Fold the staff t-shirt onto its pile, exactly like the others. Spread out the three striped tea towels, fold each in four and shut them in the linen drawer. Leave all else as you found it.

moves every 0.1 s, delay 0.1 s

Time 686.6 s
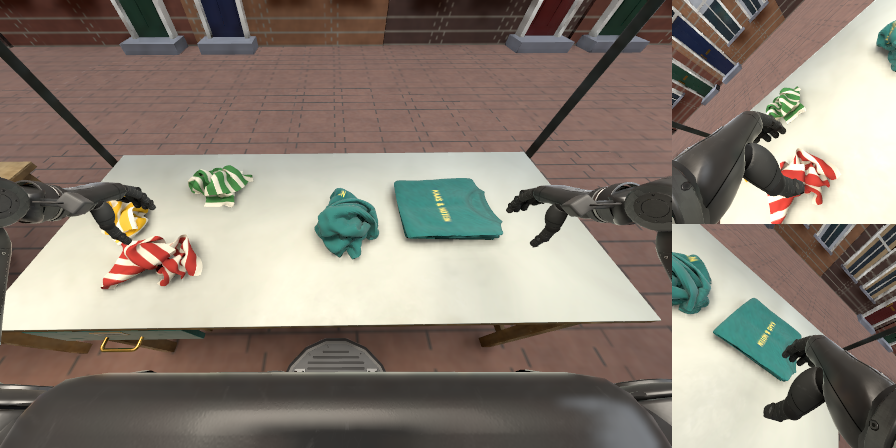C554 R603604326500600500493500600075t515502624i521591626m504593625r488593622l472595607e627588234 L390603328501600503494503400075t515498624i521408626m504407625r488407622l473406607e375596238 E500554

R474510502500496500500t500504500i500499500m500498500l500497501 L536508528503504499500t500496500m500502500l500503501
R475509502500495500500t500512500i500494500m500496500 L536508528504504499500t500488500i500506500m500504500
R474509502500495501500t500502500i500500499m500499500 L536508528504505499500t500497500i500501500m500501500e511509527
R475510502500496501500t500497500i500500499m500499500 L536508528503505499500t500503500m500501500e514512529
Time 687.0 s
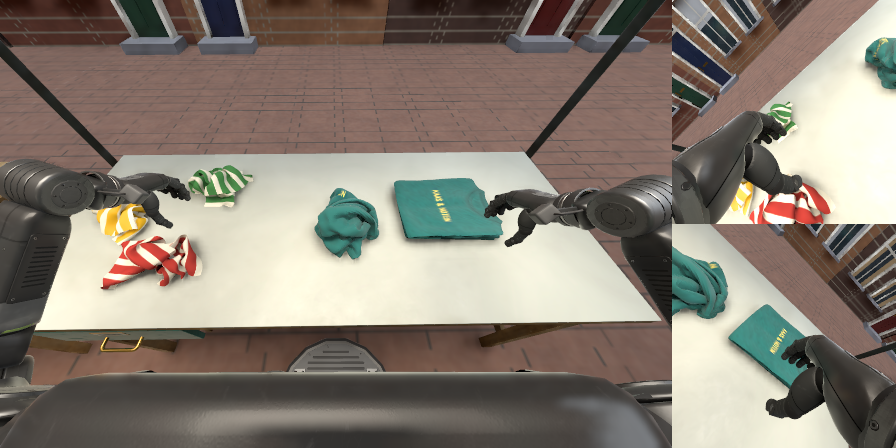C554 R594608326501600500487500599065t515509624i521588626m504590625r488590622l473592608e628588236 L403606338502600507489507401064t515490624i521412626m504410625r488410622l473408608e375596246 E500554

R474510502500495500500i500502500l500499500 L536508528503505499500l500501501e517513530
R474509502500495500500 L536508528503504499500
R474509502500495500500l500501500 L536508528503504499500l500500501
R474510502500496501500l500501500 L536508527504504499500
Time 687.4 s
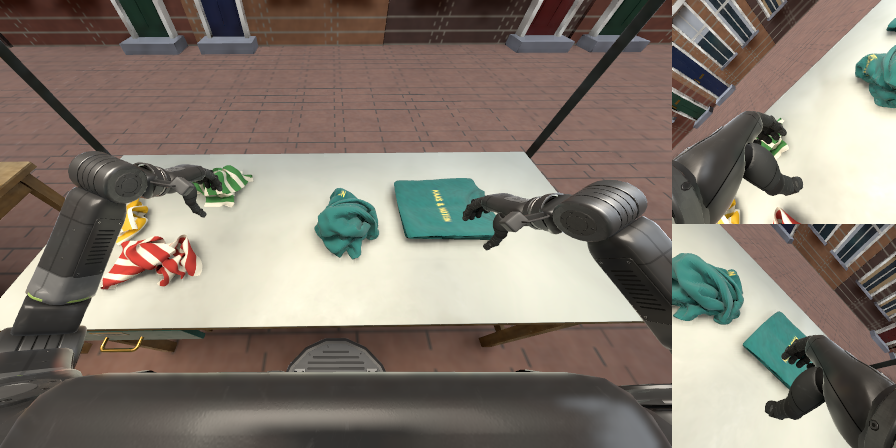C554 R581613327501600500480500598070t515505624i521590625m504590625r488590622l472591608e627589241 L420610352503599510482511402070t515496624i521411626m504410625r488410622l473410609e384602261 E500554

R474509502500495501500 L536508527504505499500
R474509502500495500500 L536508527503505499500
R474509501500495500500 L535508527503504500500l500499500
R474509501500496500500 L535508527503504499500
